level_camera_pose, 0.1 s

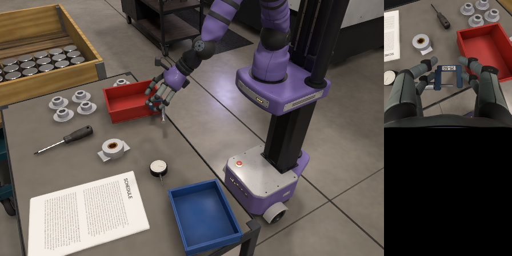R -136 589 844, -69 72 -10, -14 0 99, 38, tips 18 -27 146, 18 27 146, -18 35 148, -18 -35 148. Camera 1555, 0 65 76, 100 0 0
R466647461431572490486500599038t500500500i500500500m500500500r500500500

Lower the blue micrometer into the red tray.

R460647469430572503503500600038m500456483r500543483
